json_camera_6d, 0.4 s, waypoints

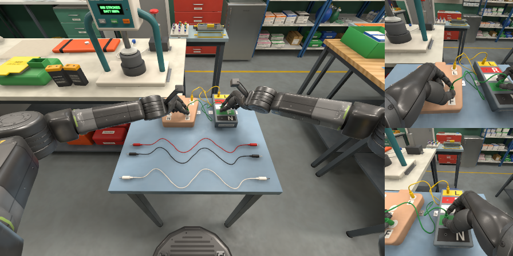R 136 -91 716, -55 42 72, 27 -73 63, 2, tips 15 34 124, 16 59 126, 6 43 74, -10 40 66, -21 39 59. L -27 -79 704, 59 37 72, 26 75 -60, 1, tips 16 -35 124, 16 -58 125, 6 -43 74, -10 -40 66, -22 -39 59. Base. Head 0 49. Camera 557, 0 -65 -76
{"right": {"position": [0.136, -0.091, 0.716], "rotation": [-0.792, -0.542, -0.281, 0.274, -0.726, 0.631], "gripper": 0.002, "thumb": [0.015, 0.034, 0.124], "index": [0.016, 0.059, 0.126], "middle": [0.006, 0.043, 0.074], "ring": [-0.010, 0.040, 0.066], "little": [-0.021, 0.039, 0.059]}, "left": {"position": [-0.027, -0.079, 0.704], "rotation": [0.761, -0.545, -0.352, 0.261, 0.754, -0.603], "gripper": 0.001, "thumb": [0.016, -0.035, 0.124], "index": [0.016, -0.058, 0.125], "middle": [0.006, -0.043, 0.074], "ring": [-0.010, -0.040, 0.066], "little": [-0.022, -0.039, 0.059]}, "base": [0.000, 0.000, 0.000], "head": [0.000, 0.857]}

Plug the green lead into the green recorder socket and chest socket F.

{"right": {"position": [0.138, -0.078, 0.726], "rotation": [-0.792, -0.543, -0.280, 0.274, -0.725, 0.632], "gripper": 0.000, "thumb": [0.019, 0.070, 0.106], "index": [0.023, 0.025, 0.106], "middle": [0.006, 0.043, 0.070], "ring": [-0.010, 0.040, 0.062], "little": [-0.021, 0.039, 0.056]}, "left": {"position": [-0.029, -0.067, 0.714], "rotation": [0.761, -0.546, -0.352, 0.261, 0.753, -0.604], "gripper": 0.000, "thumb": [0.020, -0.070, 0.106], "index": [0.022, -0.025, 0.106], "middle": [0.007, -0.043, 0.069], "ring": [-0.010, -0.040, 0.061], "little": [-0.020, -0.040, 0.055]}, "base": [0.000, 0.000, 0.000], "head": [-0.002, 0.855]}
